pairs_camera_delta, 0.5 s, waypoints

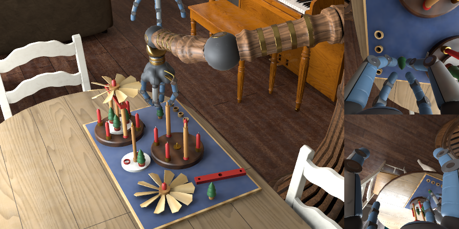R -60 -431 1969, 3 83 56, 7 56 -83, 195, tips 0 -110 179, 109 0 179, 0 109 179, -109 0 179. L -49 -49 1798, 3 83 56, -18 56 -81, 36, tips 0 27 179, 29 0 179, 0 -28 179, -28 0 179. Camera 1055, -3 -83 -56

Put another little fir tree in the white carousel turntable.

R: position x=+0 y=+0 z=+0 rotation rx=+0.0 ry=+0.0 rz=+0.0 | L: position x=+0 y=+15 z=+11 rotation rx=+0.0 ry=-0.1 rz=+0.1 grip=-19 thumb thumb_x=+0 thumb_y=-10 thumb_z=+0 index index_x=-9 index_y=+0 index_z=+0 middle middle_x=+0 middle_y=+11 middle_z=+0 ring ring_x=+9 ring_y=+0 ring_z=+0
